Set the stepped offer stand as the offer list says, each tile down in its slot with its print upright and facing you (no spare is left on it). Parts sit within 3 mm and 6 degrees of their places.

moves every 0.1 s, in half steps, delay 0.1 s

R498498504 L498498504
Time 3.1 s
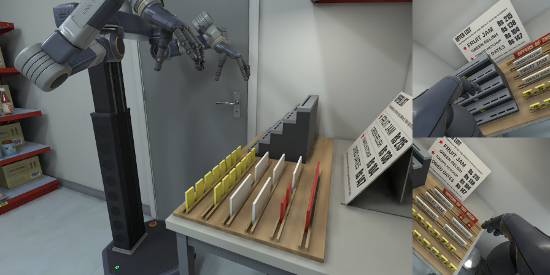C517 R483500404500600500595500469096t515488623i521606624m504606625r487607622l472604602e399498404 L525513491500600500405500530096t515512623i521394624m504394625r487393622l472396602e518468576

B502497498
B507488494
B513476488
R501504490 L501502490 B519465483
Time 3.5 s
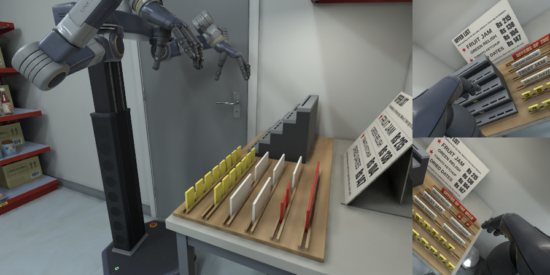C517 R482499402500600500595500468096t515488623i521606624m504606625r487607622l472604602e399498402 L525512488500600499405500531096t515512623i521394624m504394625r487393622l472396602e519468573

B524456478
B527450475
B528447473
B528447473
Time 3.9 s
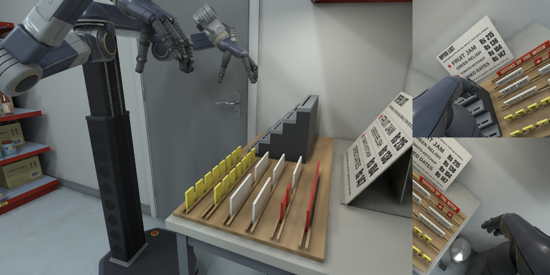C517 R478500372500600500592500462096t515488623i521606624m504606625r487607622l472604602e394498382 L526513455499600500408499538096t515512623i521394624m504394625r487393622l472396602e525468545

B527449475
B525454477
B521462481
B515472485
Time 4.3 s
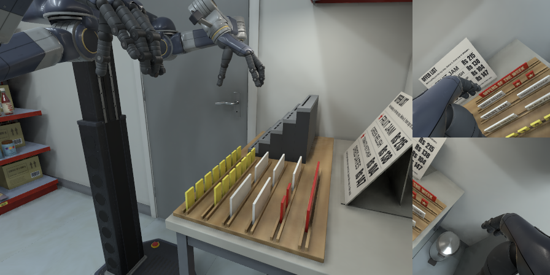C517 R469500343500600501589500455096t515488623i521606624m504606625r487607622l472604602e386498359 L523513422500600501411500545096t515512623i521394624m504394625r487393622l472396602e529468511

B509483491
hold
hold
hold
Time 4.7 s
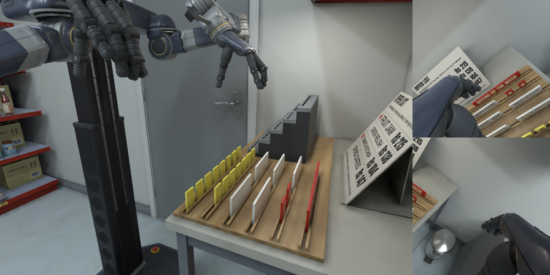C517 R466500335500600501588500453096t515488623i521606624m504606625r487607622l472604602e383498350 L522513413500600501412500547096t515512623i521394624m504394625r487393622l472396602e531468499

hold
hold
hold
hold
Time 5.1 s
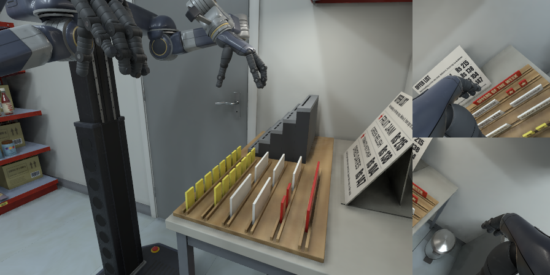C517 R466500336500600500588500453096t515488623i521606624m504606625r487607622l472604602e383498351 L523513414500600500412500547096t515512623i521394624m504394625r487393622l472396602e530468499

hold
hold
hold
R499500503 L499502503
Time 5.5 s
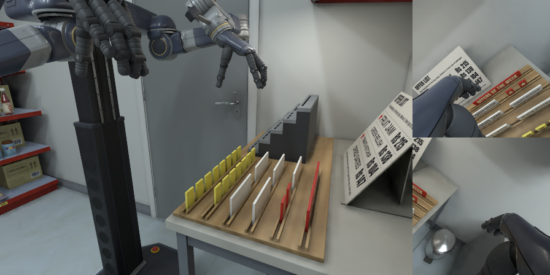C517 R466500336500600500588500453096t515488623i521606624m504606625r487607622l472604602e383498351 L522513414500600500412500547096t515512623i521394624m504394625r487393622l472396602e530468499

R500512500e502512499 L498512501e501514497
R498528501e502528499 L498526501e499528498
R498540504e502542499 L499540503e499542498
R499548503e503550501 L499550503e502550499
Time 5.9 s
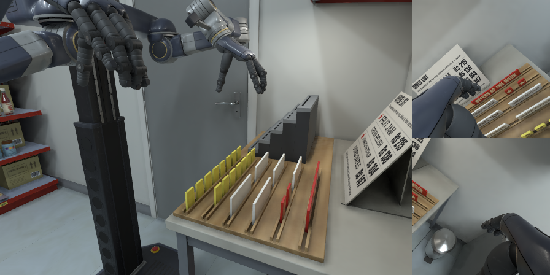C517 R466505336500600500588500453096t515488623i521606624m504606625r487607622l472604602e383501351 L522517414500600500412500547096t515512623i521394624m504394625r487393622l472396602e530471498

R500548504e501548502 L499550503e502548499
R499542506e500542500 L499542503e500542500
R498540504e502542499 L498540504e500542500
R499534503e503538498 L498536504e500542500
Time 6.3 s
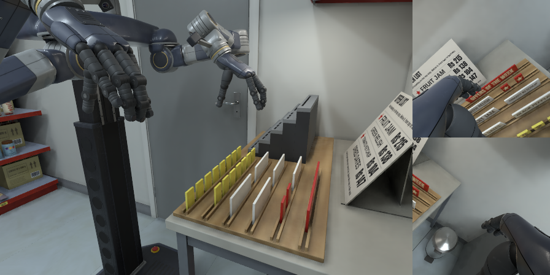C517 R466515336500600500588500453096t515488623i521606624m504606625r487607622l472604602e383512351 L522528414500600500412500547096t515512623i521394624m504394625r487393622l472396602e531481498

R499522503e505528497 L499524503e500532500
R499508503
hold
hold
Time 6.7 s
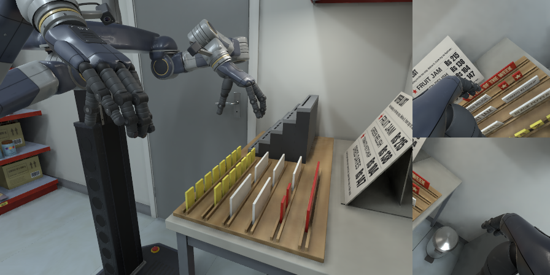C517 R466519336500600500588500453096t515488623i521606624m504606625r487607622l472604602e383518351 L523532414500600500412500547096t515512623i521394624m504394625r487393622l472396602e531488498

hold
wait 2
Lr500504501
Li501500500m501500500r500524499l501512505
Li502500500m502500500r501557481l505543504
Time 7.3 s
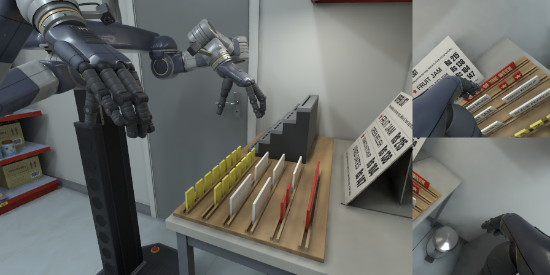C517 R466520336500600500588500453096t515488623i521606624m504606625r487607622l472604602e383518351 L522532414500600500412500547096t515512623i521394624m504394625r487394622l472396602e531488498

Li502500500r502558455l507562480
Lr503535451l505548456
Lr501510470l502519459
Lr501501490l500501478
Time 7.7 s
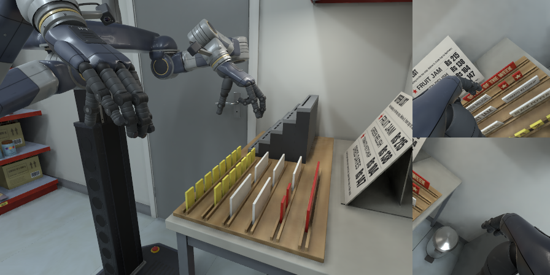C517 R466520336500600500588500453096t515488623i521606624m504606625r487607622l472604602e383518351 L522532414500600500412500547096t515512623i523395624m506394625r490460580l478461583e531488498

Ll500499493
R493504504 L503504508t500495501i500509501m500506500r500499496l501499496
R479518508 L514516519499500498500t500488501i500515501m500512500
R462538515 L529532534t500488501i501513500m500512500
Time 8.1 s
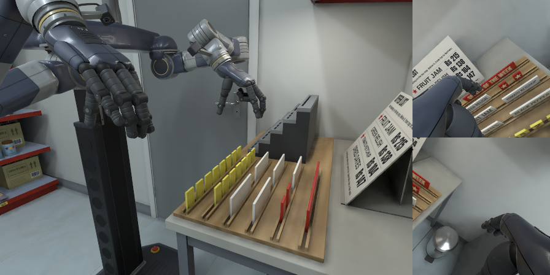C517 R466520336500600500588500453096t515488623i521606624m504606625r487607622l472604602e383518351 L523533414500600500412500547096t515511623i523398625m506395625r490460569l479461561e531488499

R443556519 L543546546498500497500t500487500i501511500m500512500r500500499
R433566521 L553556554t500488500i500512500m500512500e508532573
R428572521e442572570 L555562557498502497500t500488500i500512500m500512500e503534576
R428572521 L554566556t500488500i500512500m500512500e499538569
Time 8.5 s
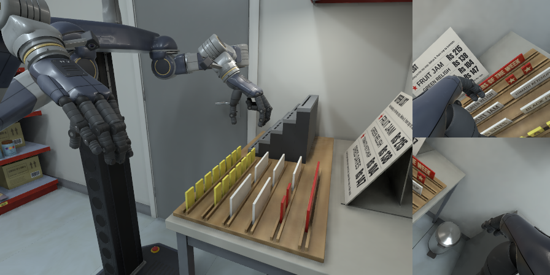C517 R455532339500600500588500453096t515488623i521606624m504606625r487607622l472604602e373531360 L532542423502600499412502547065t515494624i524416625m506412625r490460567l479461559e533494511

R433568521e476582586 L549570552498500497500t500489500i500512500m500512500e496540564
R441560518e511592581 L543576546t500490500i500512500m500512500e494542554
R456546513e526576564 L531580535498500497500t500491500i500505500m500511500e491544539
R470530509e524550542 L521576522t500491500i500504500m500505500e493542523
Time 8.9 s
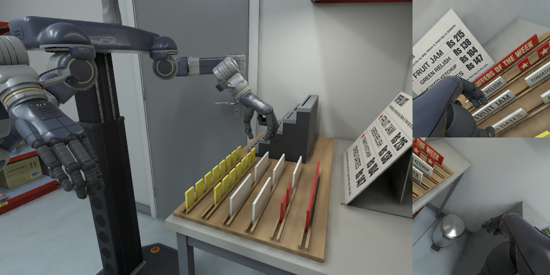C517 R440547343501600500588499453096t515488623i521606624m504606625r487607622l472604602e368549379 L543558433504600498412504547035t515480624i524432626m506428625r490460567l479461559e532502525

R484514505e514522519 L509558511498500497500t500497500m500504500e495534510
L500538504t500499500i500501500m500501500e497526502
L497518502499500498500t500493498i499504499m500505498r500500498e498514501
R498498501 Lt500499500i500501500m500501500r500500499e500502500
